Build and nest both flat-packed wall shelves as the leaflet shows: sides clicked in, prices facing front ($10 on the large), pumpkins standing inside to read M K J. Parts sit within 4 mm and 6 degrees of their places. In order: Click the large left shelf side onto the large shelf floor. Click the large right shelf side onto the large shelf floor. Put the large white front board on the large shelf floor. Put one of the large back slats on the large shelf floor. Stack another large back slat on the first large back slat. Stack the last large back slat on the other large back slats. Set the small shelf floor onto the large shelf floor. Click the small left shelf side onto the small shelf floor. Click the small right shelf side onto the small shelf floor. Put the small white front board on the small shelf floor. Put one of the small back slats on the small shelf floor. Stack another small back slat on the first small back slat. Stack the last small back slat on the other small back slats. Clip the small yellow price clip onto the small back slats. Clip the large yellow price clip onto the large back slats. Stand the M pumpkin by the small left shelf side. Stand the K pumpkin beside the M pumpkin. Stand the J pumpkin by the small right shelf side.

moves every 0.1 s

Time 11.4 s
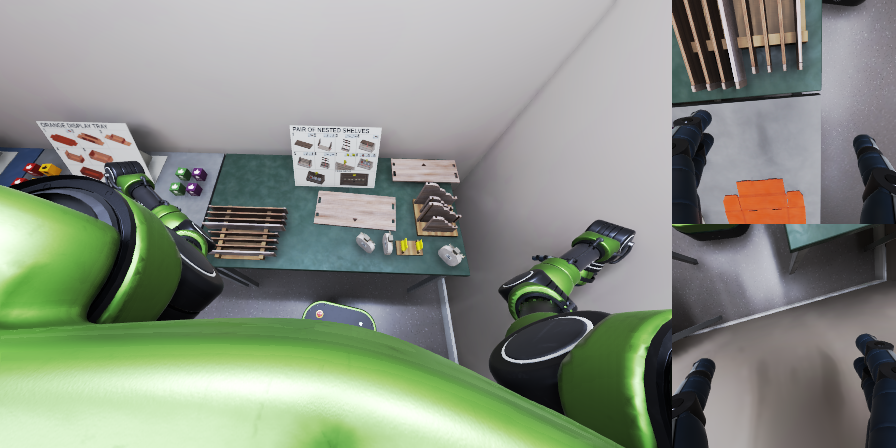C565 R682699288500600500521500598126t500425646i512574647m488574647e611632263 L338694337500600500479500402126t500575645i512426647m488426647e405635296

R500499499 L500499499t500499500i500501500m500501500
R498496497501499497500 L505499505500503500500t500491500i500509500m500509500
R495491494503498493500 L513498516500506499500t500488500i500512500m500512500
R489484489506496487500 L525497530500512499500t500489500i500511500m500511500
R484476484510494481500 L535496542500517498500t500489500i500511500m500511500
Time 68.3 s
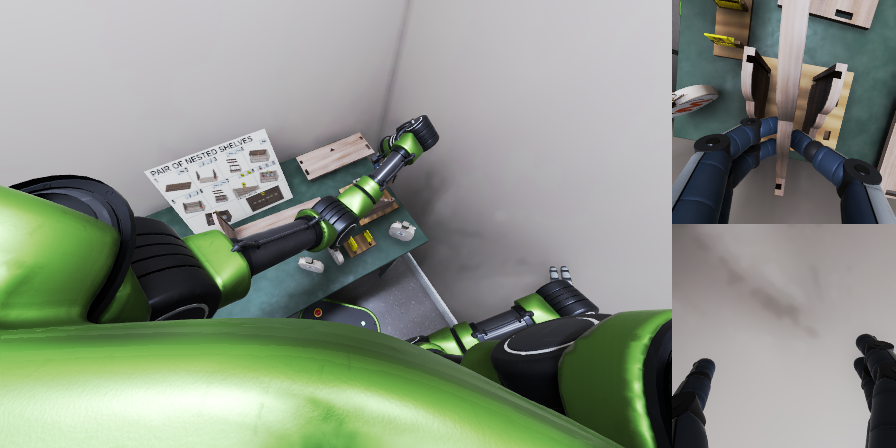C565 R664669270567560544478459589126t500425646i512574647m488574647e547655229 L541669376489599487443505582005t500512644i512490646m488490646e497624307

L510498513512474478500
L510504515513471477500
L509505516513469476500
L507503517513468476500
L505501518512467475500
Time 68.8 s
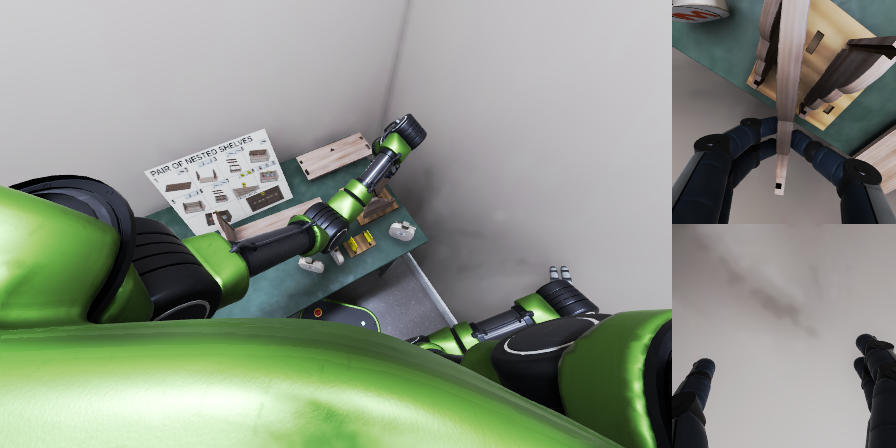C565 R664669270567560544478460589126t500425646i512574647m488574647e547655229 L546670382523597507418515555005t500512644i512490646m488490646e492629305

L502498519512467475500
L499495520511467475500
L496493520510466475500
L493491520509466475500t500471483i500525486m500526486
L489491519509465475500
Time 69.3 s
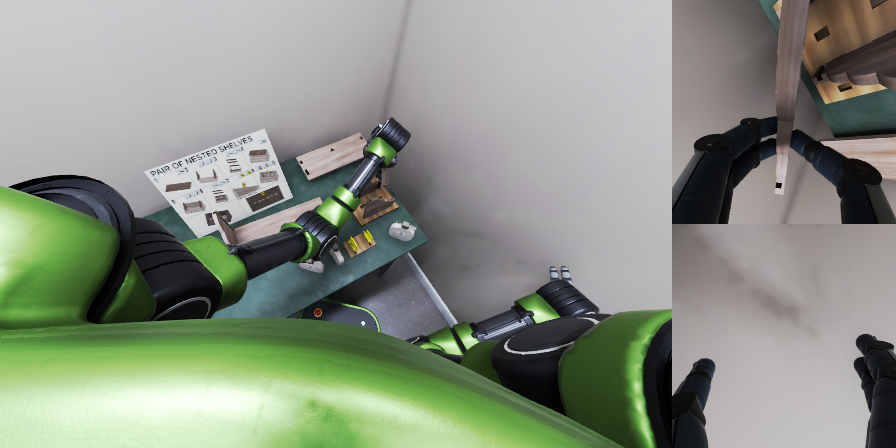C565 R664669270567560544478459589126t500425646i512574647m488574647e547655229 L546668391544582537410541517005t500512644i512490646m488490646e485635302

L486489518508465475500
L482488517508464475500
L478488516507464475500
L475488515506464475500
L472488512505463474500
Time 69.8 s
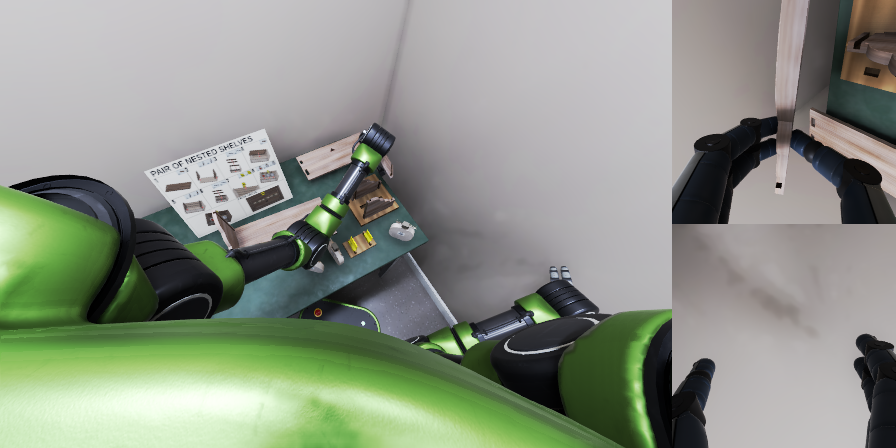C565 R664669270567560544478459589126t500425646i512574647m488574647e547655229 L539663399542561567430569482005t500512644i512490646m488490646e479640298

L469488510504463474500
L466490507503463474500
L464491504502463474500
L462493501501462474500
L460494498500462474500
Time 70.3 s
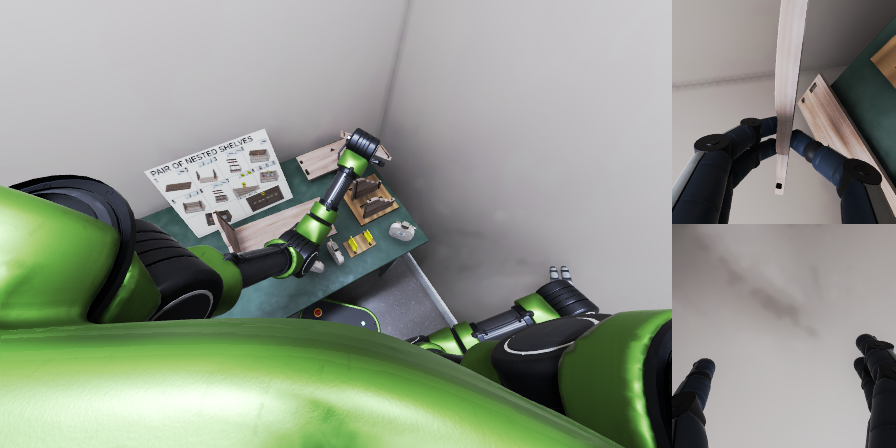C565 R664669270567560544478460589126t500425646i512574647m488574647e547655229 L525659402521547586476588458005t500512644i512490646m488490646e473645293

L459496495500462474500
L459498492499462474500
L459501488498462474500
L460502484497462474500
L461504480496462474500
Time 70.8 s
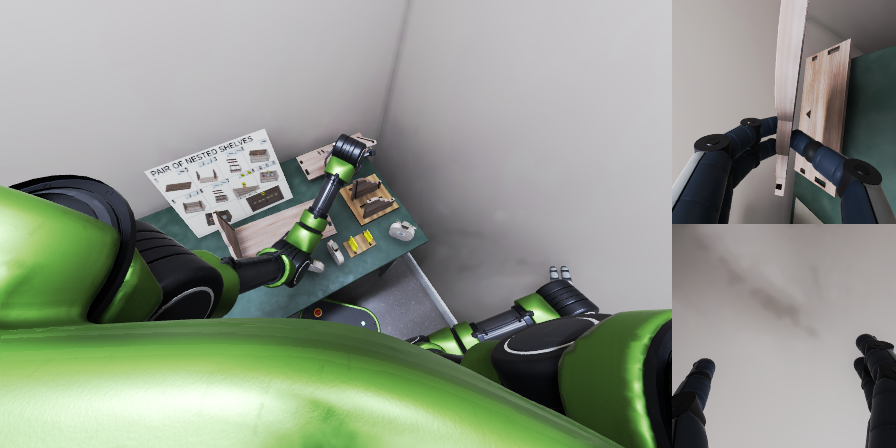C565 R664669270567560544478460589126t500425646i512574647m488574647e547655229 L508659398491547588531585458005t500512644i512490646m488490646e467648288

L463505478495463474500
L466508474493463474500
L469508472493464473500
L472510469492464473500
L475510467491464474500
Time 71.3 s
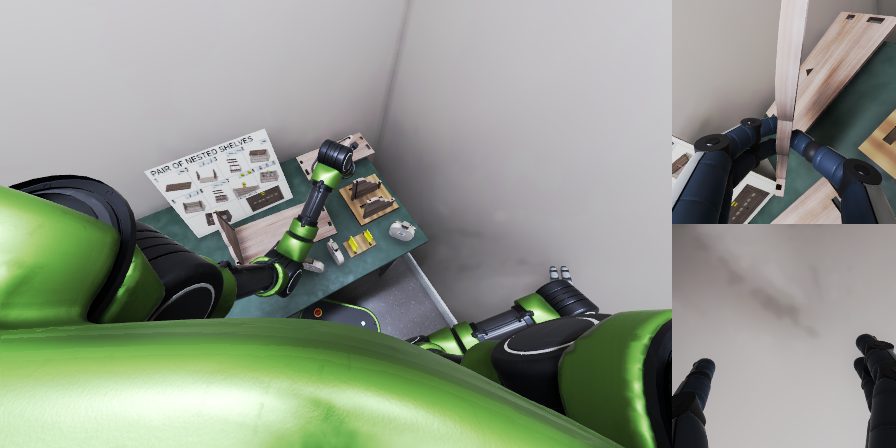C565 R664669270567560544478460589126t500425646i512574647m488574647e547655229 L495663388469563572576562479005t500512644i512490646m488490646e462651282

L479510464490465474500
L482509462489465474500
L486508461489466474500
L490508461488466474500
L495507460487467474500
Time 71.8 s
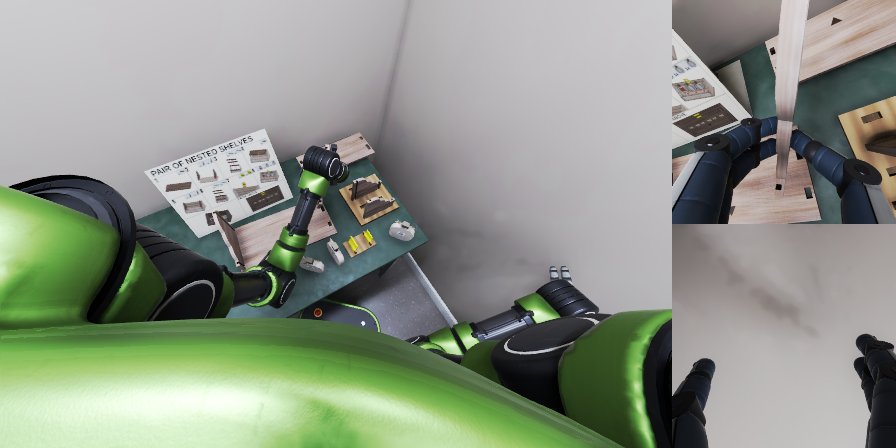C565 R664668270567560544478460589126t500425646i512574647m488574647e547655229 L489668372468584544595529514005t500512644i512490646m488490646e457653275

L498507460486468474500
L500512463487471476500
L500519468489476480500
L500528479493484487500
L500531488
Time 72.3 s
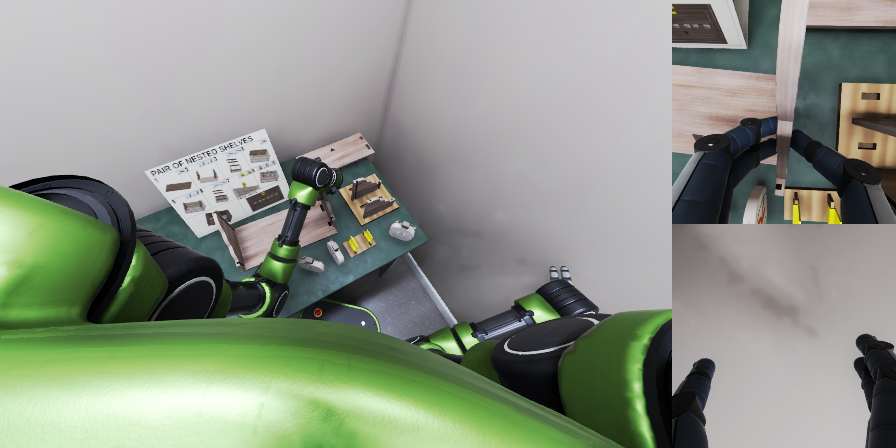C565 R664668270567559544478460589126t500425646i512574647m488574647e547655229 L489675359482596522590507543005t500512644i512490646m488490646e453655268

L500525495
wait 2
L499500499500500500500
hold
L499499499
L499500498500500501500t500472484i500526485
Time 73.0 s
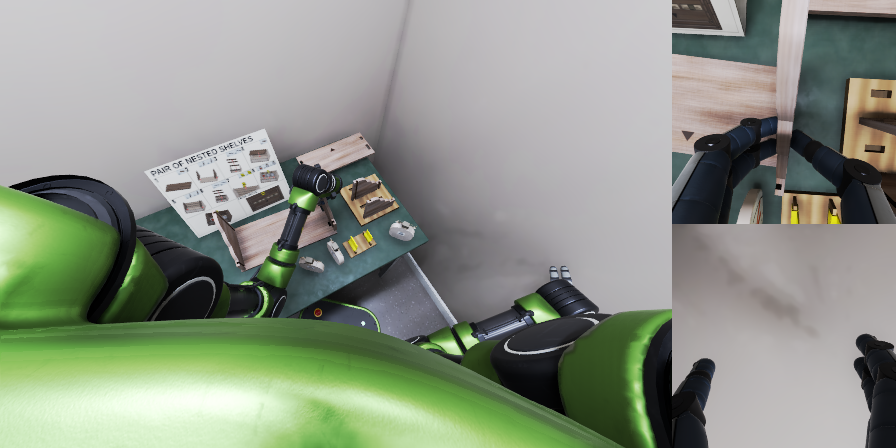C565 R664668270567560544478460589126t500425646i512574647m488574647e547655229 L489680359483596520589506544005t500512644i512490646m488490646e452655265

L499503497499499503500
L500505496499500504500
L500504497499501503500
L500503498500502501500
L499501499
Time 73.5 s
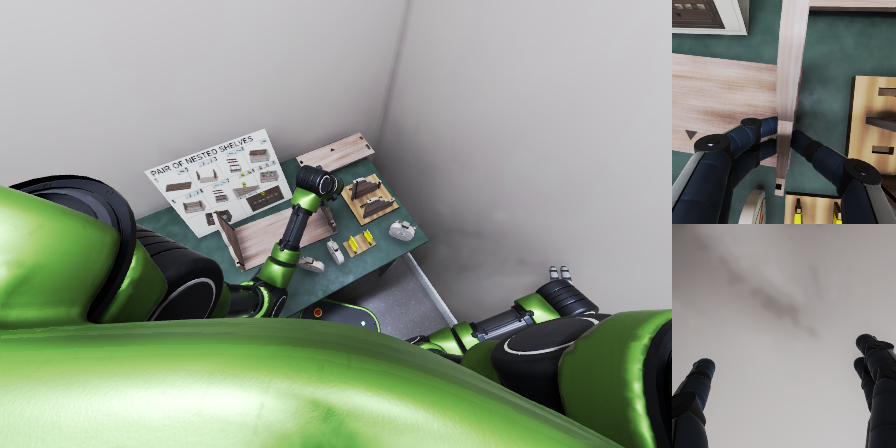C565 R664669270567560544478460589126t500425646i512574647m488574647e547655229 L489682358480596519589510544005t500512644i512490646m488490646e452655265

L499500499500501500500
hold
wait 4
L500500499
hold
hold
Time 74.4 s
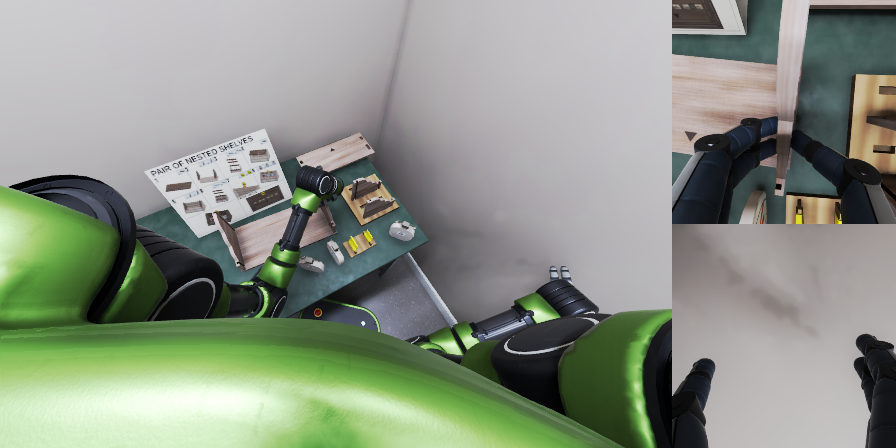C565 R664668270567560544478460589126t500425646i512574647m488574647e547655229 L489682358480596519590510543005t500512644i512490646m488490646e452655265

hold
L499499499
hold
hold
hold
L499498500501500500500
hold
hold
L499499499
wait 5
L499502499
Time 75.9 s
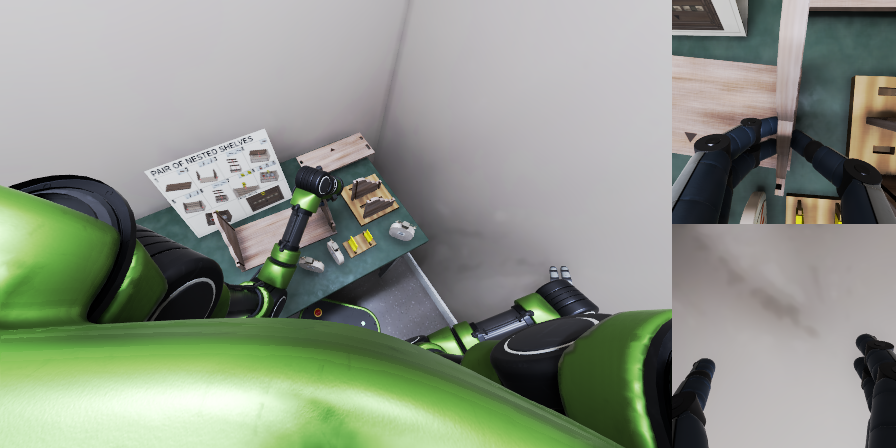C565 R664668270567560544478460589126t500425646i512574647m488574647e547655229 L489682358480596520590510543005t500512644i512490646m488490646e452655264

L499504498
L499506498
L500506498
L500504499
L500502499500500500500
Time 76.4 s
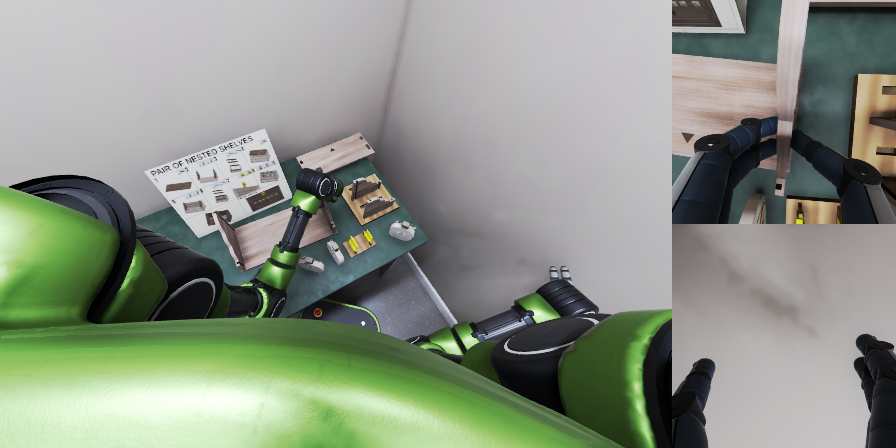C565 R664668270567560544478460589126t500425646i512574647m488574647e547655229 L489684358480596520590510543005t500512644i512490646m488490646e451655264

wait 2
Lt500472485i500527484m500527485
hold
L499502499
L499506499
L499511499
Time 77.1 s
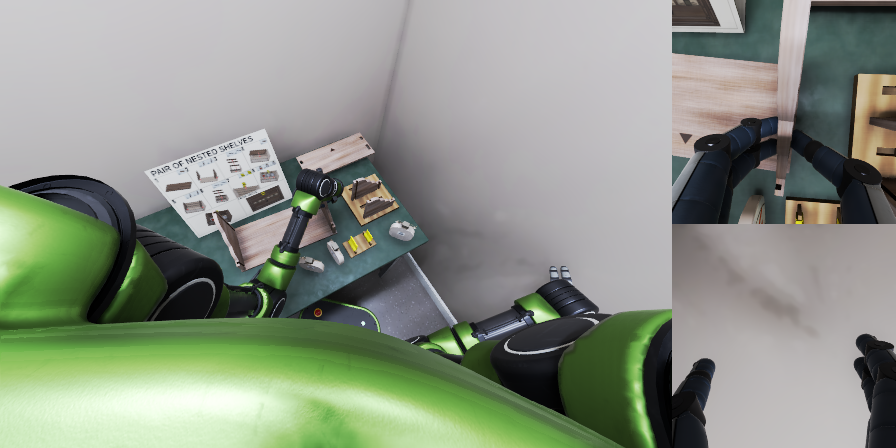C565 R664669270567559544478459589126t500425646i512574647m488574647e547655230 L489685358480596520590510543005t500512644i512490646m488490646e451655264

L499515499
L498517498
Lt500470481i500524487m500525486
L498513498
L498508498
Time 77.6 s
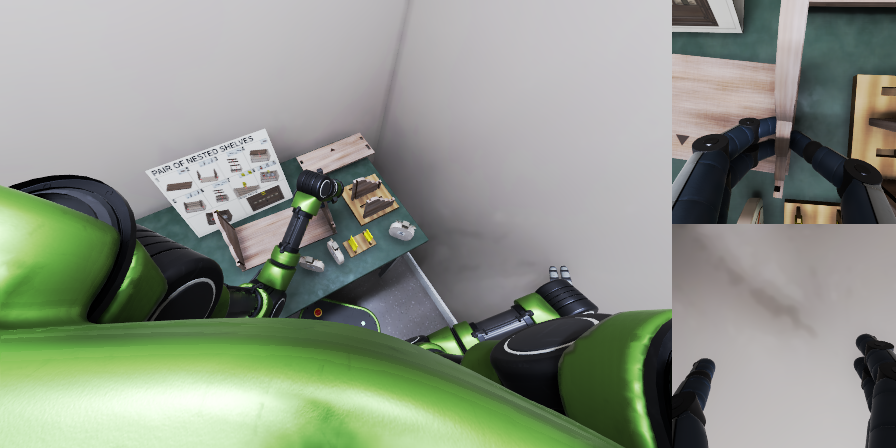C565 R664669271567559544478459589126t500425646i512574647m488574647e547655230 L489686359480596522590509543005t500511643i512489646m488489646e451655264

L498503498
L498499498
L498496498
L498494498
hold
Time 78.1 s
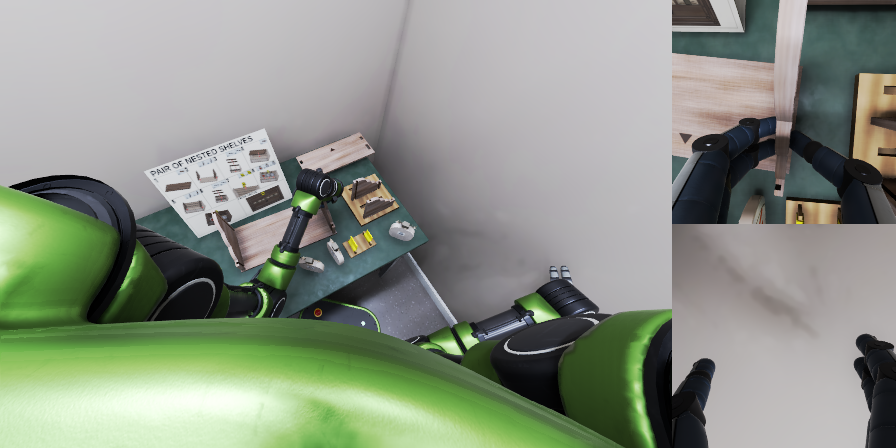C565 R664668270567560544478460589126t500425646i512574647m488574647e547655229 L489685358480596520590510543005t500511643i512489646m488489646e451655263

L499494499500500500500
hold
hold
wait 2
L500501499
L500503499
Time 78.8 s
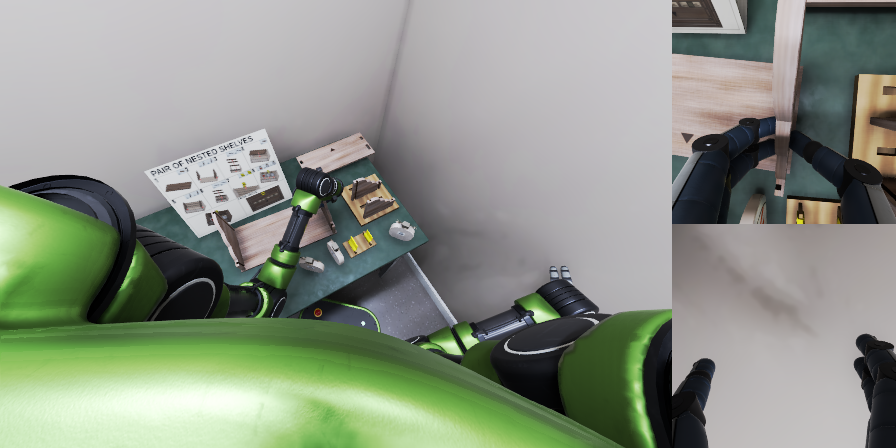C565 R664668270567560544478460589126t500425646i512574647m488574647e547655229 L489684358479596520590510543005t500511643i512489646m488489646e452655264

hold
L499502499
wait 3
Lt500478488i500519491m500520491
Lt500492497i500507498m500507498
Lt500501500i500499500m500499500
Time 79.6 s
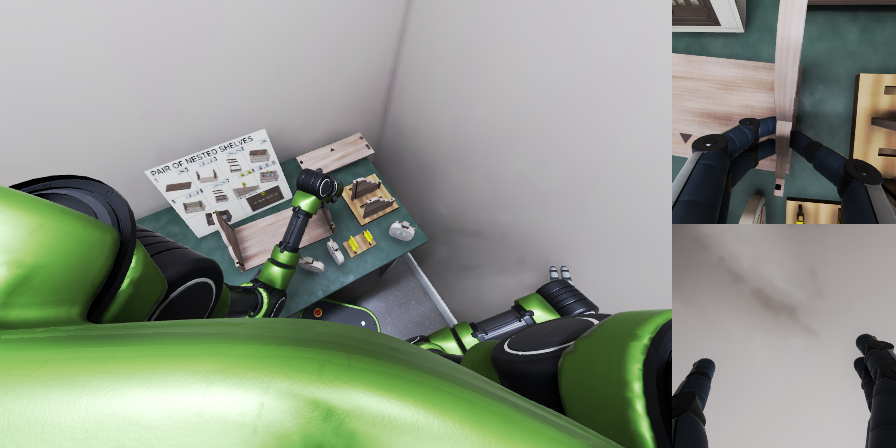C565 R664669270567560544478460589126t500425646i512574647m488574647e547655229 L489685358479596520590510543007t500512644i512488646m488488646e451655264

Lt500502500i500498500m500498500
Lt500502500i500497500m500497500
Lt500502500i500497500m500497500
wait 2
Lt500501501i500497500m500497500
Lt500503501
Lt500503501
Lt500503501
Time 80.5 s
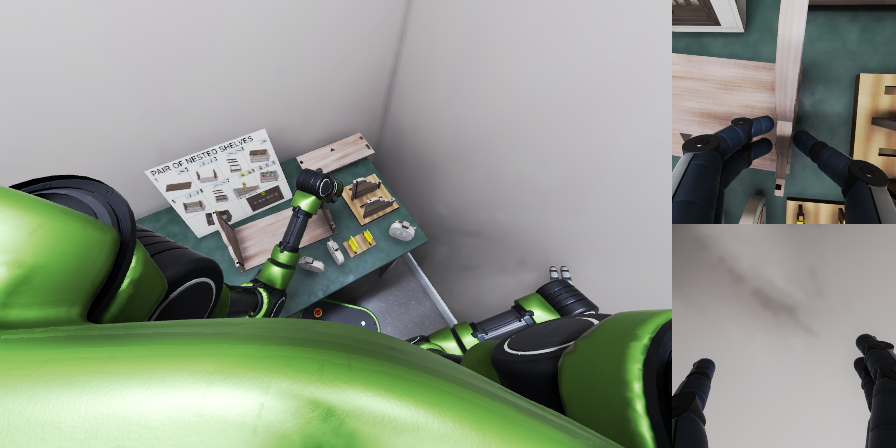C565 R664668270567560544478460589126t500425646i512574647m488574647e547655229 L489685358480596520590510543019t500518645i512482646m488482647e451655264

Li500499500m500499500
hold
Lt500501500
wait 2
R488498506498496501500t500508500i500492500m500492500 L500488499
R476497513497491502500t500512500i500488500m500488500 L498475498
R460496522495485503500t500511500i500489500m500489500 L491462495500497499500
R449496528493481503500t500510499i500490499m500490499 L480458490500493499500
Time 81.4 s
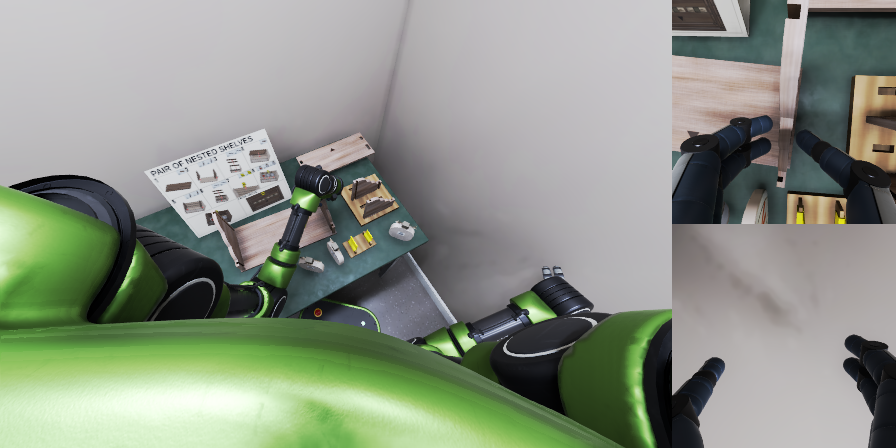C565 R658668274563562547472462588109t500436646i512562647m488562647e544655228 L488679357480596520590510543022t500520645i512481647m488481647e452655265

R442495533492478503500t500511500i500489500m500489500 L463466482500486498500
R439495535491477503500t500511500i500489500m500489500 L448478474500481497500
R438494535491476504500t500512500i500488500m500488500 L437488469500477496500
R438494536491476504500t500511500i500489500m500489500 L433493466500476496500
R438495536491476503500t500511500i500489500m500489500 L433494466501476497500
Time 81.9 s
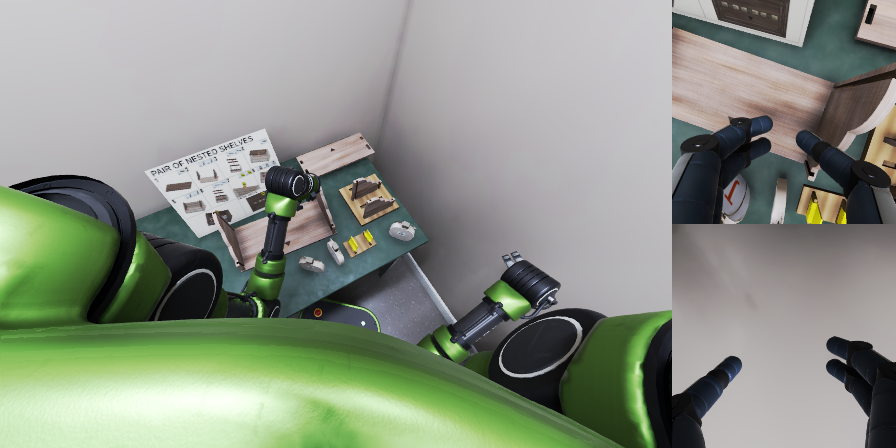C565 R634666288544571555447471580076t500453646i512546647m488546647e540653219 L469670348480597515577506564022t500520645i512481647m488481647e448655255

R438495537491476503500t500511500i500488500m500488500 L433495465501476497500
R438495536491476502500t500512500i500488500m500488500 L433495466501475497500
R437495537491476502500t500512500i500488500m500488500 L432495465501475497500
R437495537491476502500t500512500i500488500m500488500 L432495466502475497500
R437495537491476502500t500513500i500487500m500487500 L432495466502475498500
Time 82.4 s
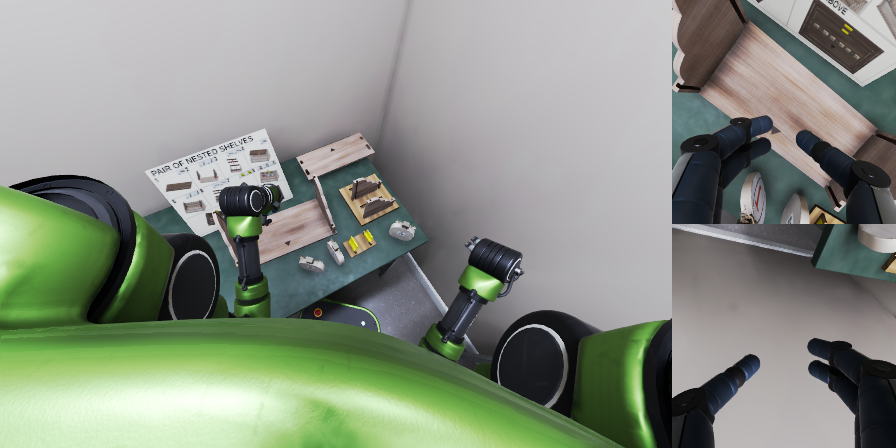C565 R609665303524579556425478562041t500471646i512528647m488528647e546653214 L442668335482598510551501586022t500520645i512481647m488481647e451654238

R438495537491476501500t500513500i500487500m500487500 L433495466502475498500
R438495538491475501500t500505499i500496499m500496499 L432495466502476498500
R438495538490475501500t500516494i500488496m500488496 L432496466502476498500
R437495538490475500500t500505499i500496499m500496499 L432495466503476499500
R437495538490476500500t500514495i500489497m500489497 L432496465503475499500
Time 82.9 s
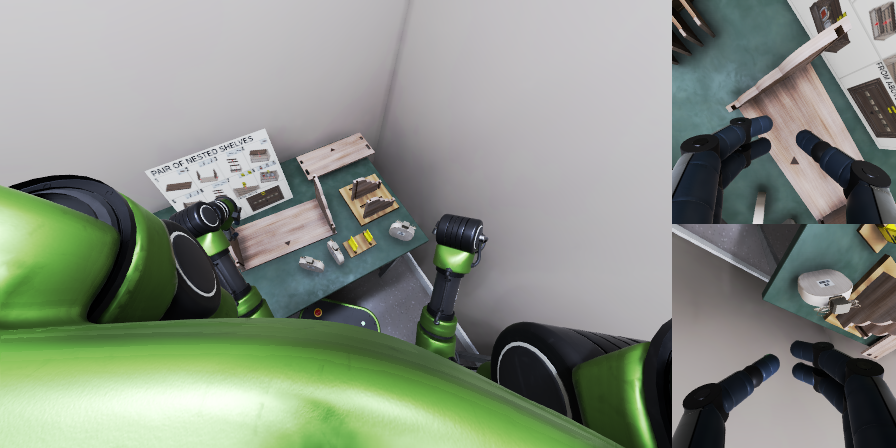C565 R584663318506587550408485537008t500489643i512513645m488513645e555655223 L415666321483598507520496598022t500520645i512481647m488481647e462652236

R436495538491476499500t500495503i500502502m500502502 L432495465503475499500
R436495539491476499500t500503499i500497499m500497499 L431495465503475499500
R436495539491476499500t500492503i500504502m500504502 L432497466503476499500
R437494539491476498500i500503501 L437507468503478500500
R437494538491476498500 L445518472502481500500
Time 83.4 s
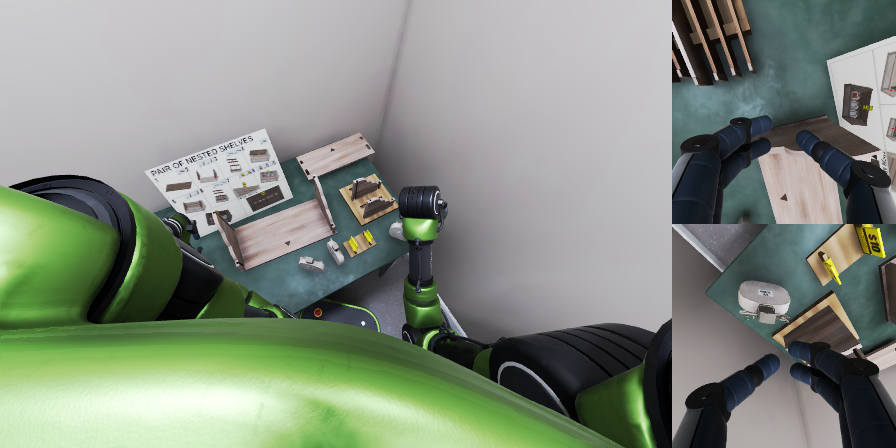C565 R558662334493593537401490506010t500486645i512513646m488513646e555655242 L389665308483598507486491599022t500520645i512481647m488481647e464654248

R437494537491476498500 L462530480501487501500
R437495537491476498500m500501500 L479535489
R437495537491476497500 L492528495500497501500
R437495537492476496500
R437494537492476496500
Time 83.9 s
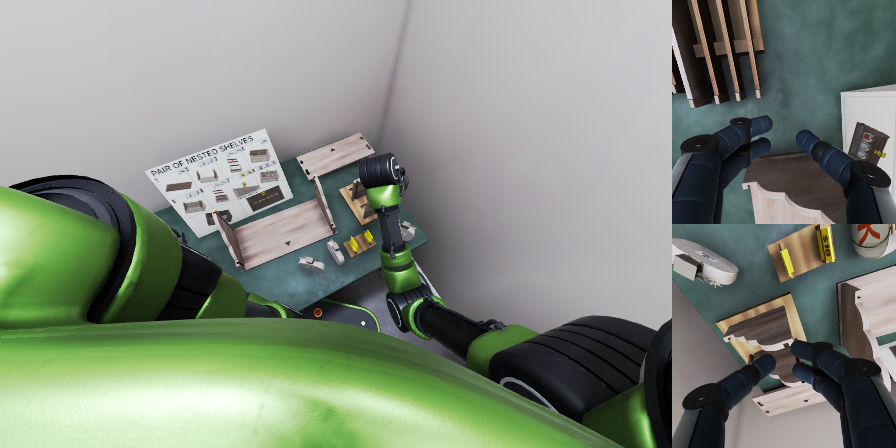C565 R533660349488597521404494475014t500484645i512514646m488515646e546650263 L379675303483598505475490596022t500520645i512481647m488481647e466654249

R437494537493476496500
R437494537493476496500
R437494537493476496500
R437494537493476495500
R437495537493476495500
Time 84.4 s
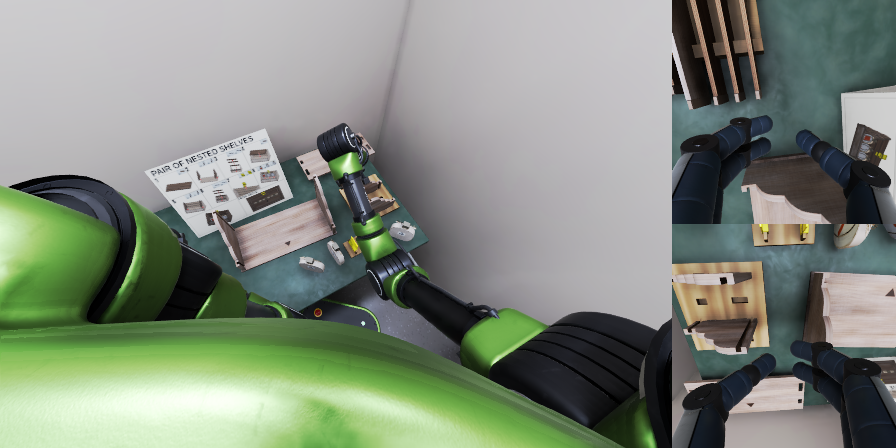C565 R507658364490599506417495445014t500484645i512514646m488515646e533639281 L379676303482598505475490596022t500520645i512481647m488481647e467653249

R438497536494476495500
R441500534495478495500
R455509526496483496500
R471517516498489498500
R486517507
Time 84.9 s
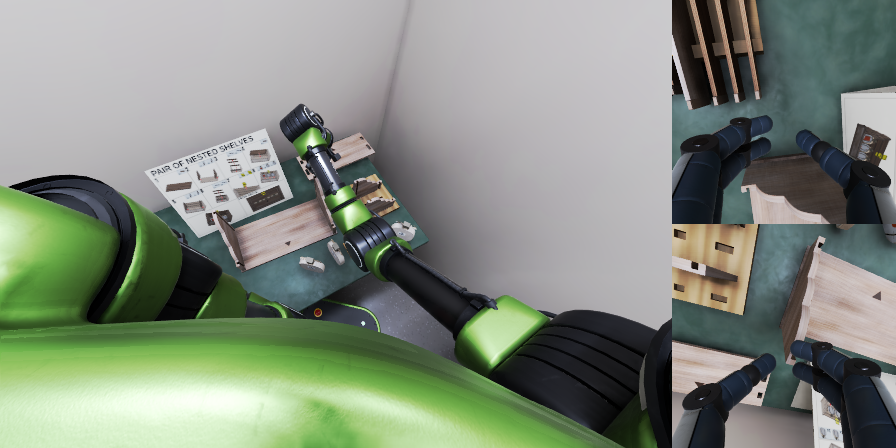C565 R486660376497600496435495424014t500484645i512514646m488515646e520624293 L379676303482598505475490596022t500520645i512481647m488481647e467653248

hold
hold
hold
hold
hold
R501499499500499500500
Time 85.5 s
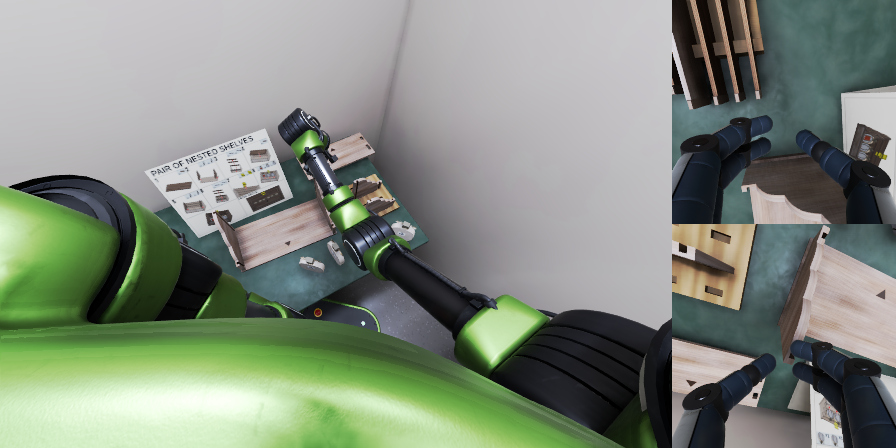C565 R485663377497600496436495423014t500484645i512514646m488515646e520623293 L379676303482598505475490596022t500520645i512481647m488481647e467653248

hold
L502499499
hold
hold
hold
hold
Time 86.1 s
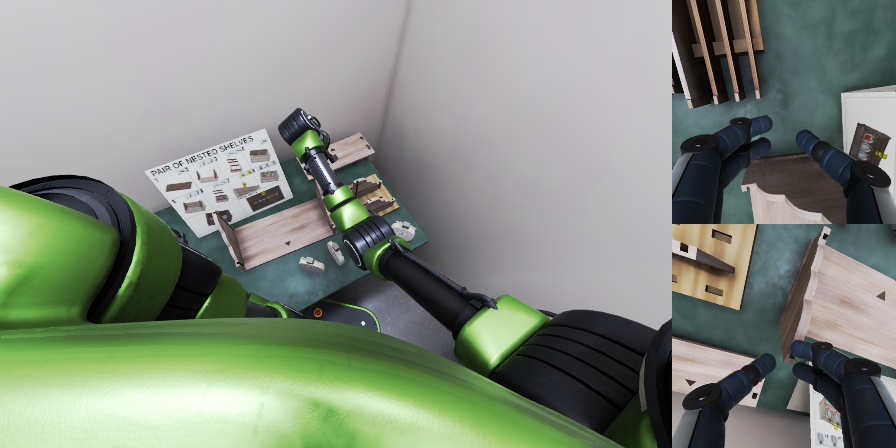C565 R485663377497600496437495423014t500484645i512514646m488515646e520623293 L379676303482598505475490596022t500520645i512481647m488481647e467653248

B500501504
B499501512
B498502521
L500499498 B497502529
R500499498 B496503537
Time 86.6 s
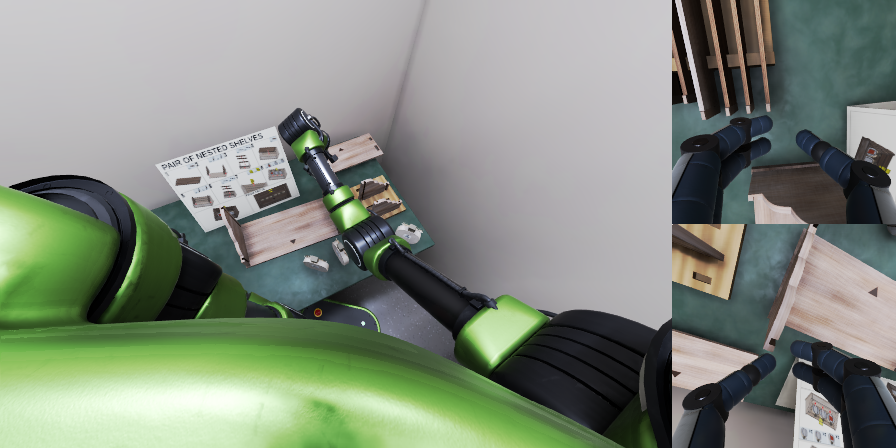C565 R484663377497600496437495423014t500484645i512514646m488515646e519623293 L379676303482598505475490596022t500520645i512481647m488481647e467653248

B495504545
B494505553
B493506559
B493506565
B493506570
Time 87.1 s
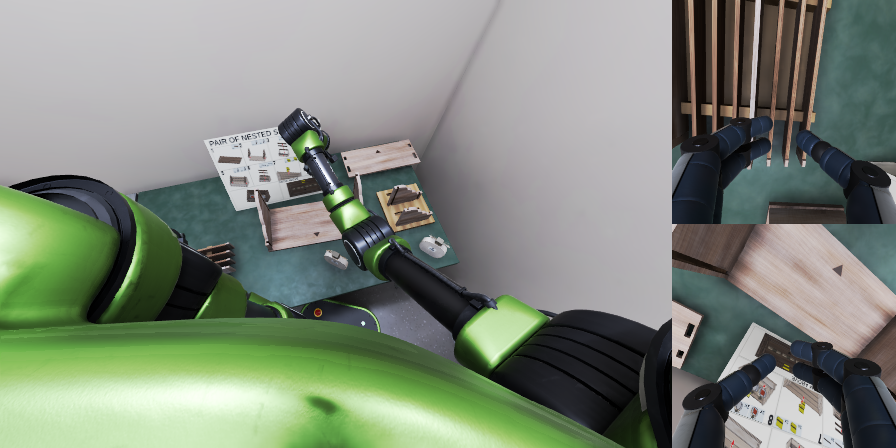C565 R485663377497600496437495423014t500484645i512514646m488515646e520623293 L379676303482598505475490596022t500520645i512481647m488481647e467653248

B492506575
B491507578
B491507581
B491507583
B491507584
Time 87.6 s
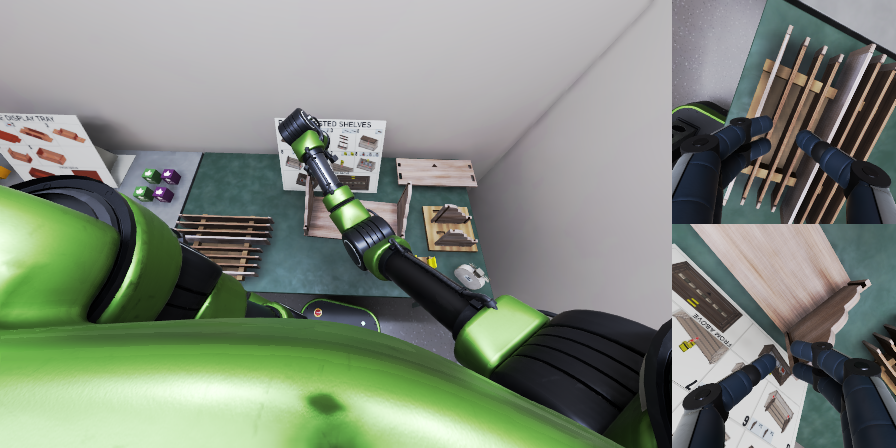C565 R485663377497600496437495423014t500484645i512514646m488515646e520623293 L380676303482598505475490596022t500520645i512481647m488481647e467653248

B491507584
B491507583
B491507581
B491507579
B492506575
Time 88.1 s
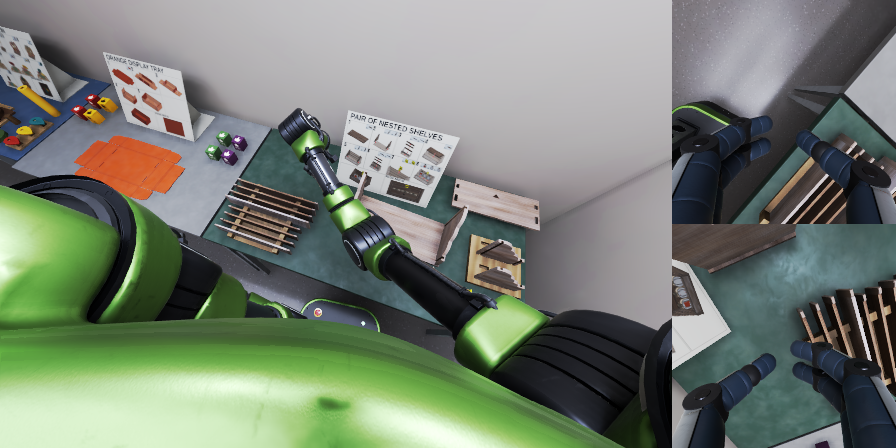C565 R485663377497600496437495423014t500484645i512514646m488515646e520623293 L380676303482598505475490596022t500520645i512481647m488481647e467653248

B492506571
B493506565
B494505559
B495504553
B495504546
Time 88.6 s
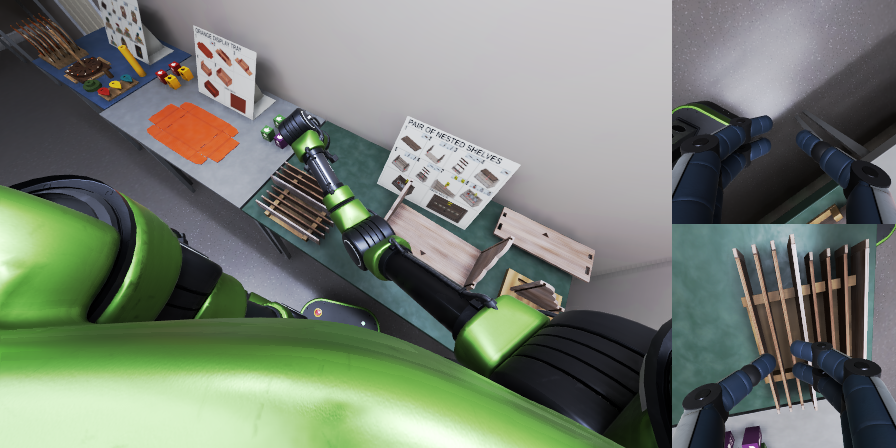C565 R485663377497600496437495423014t500484645i512514646m488515646e520623293 L380676303482598505475490596022t500520645i512481647m488481647e468653248

B496504538
B497503530
B498502521
B498501512
hold
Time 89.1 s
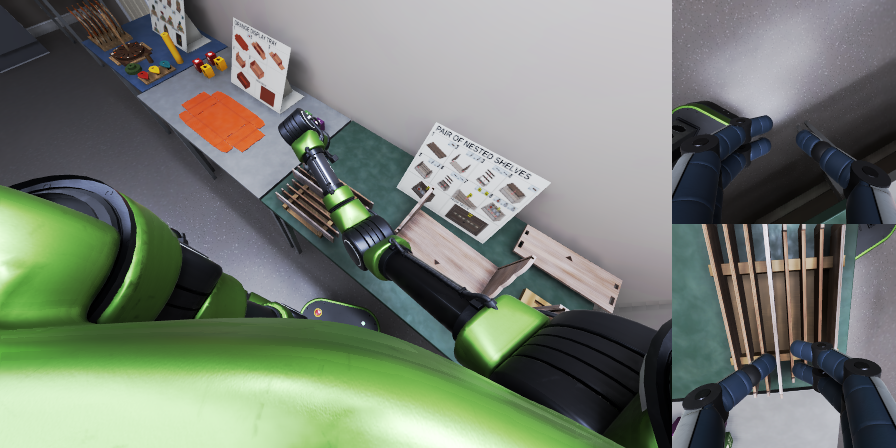C565 R485663377497600496437495423014t500484645i512514646m488515646e520623293 L380676303482598505475490596022t500520645i512481647m488481647e468653248

hold
hold
hold
hold
hold
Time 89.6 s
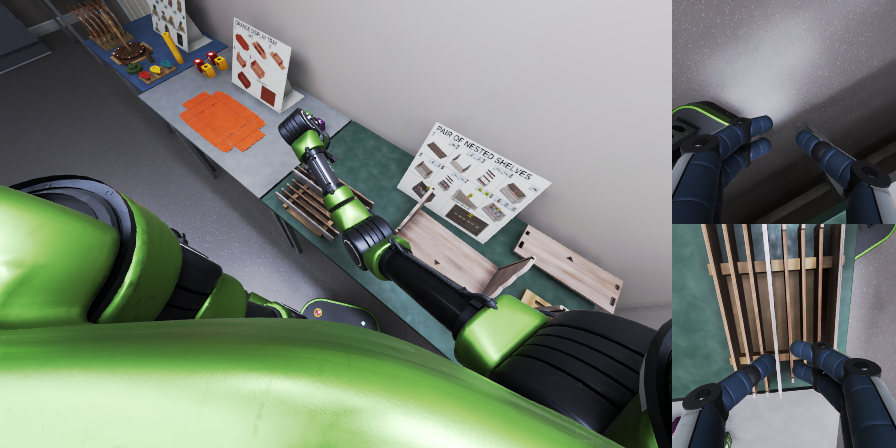C565 R485663377497600496437495423014t500484645i512514646m488515646e520623293 L379676303482598505475490596022t500520645i512481647m488481647e467653248

hold
hold
R503513499
R505528499500501500500
R507546499
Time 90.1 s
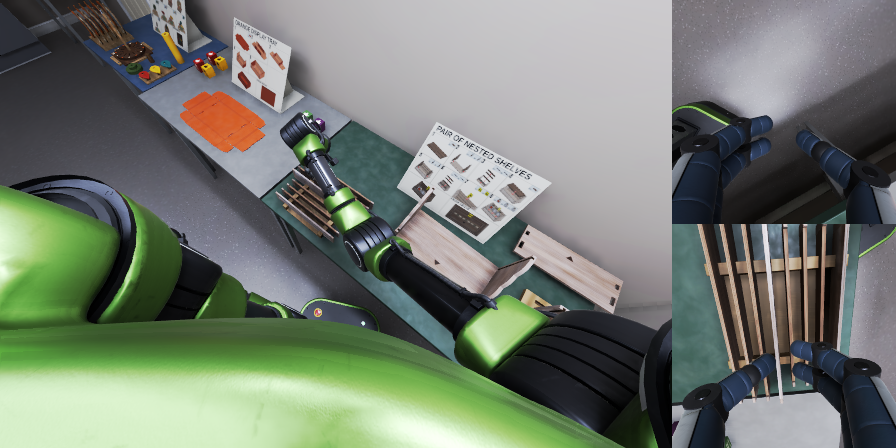C565 R485668377497600496436495423014t500484645i512514646m488515646e520624293 L379676303482598505475490596022t500520645i512481647m488481647e467653248

R509557500
R509557500500501500500
R508550499
R506532498501501501500
R503517498
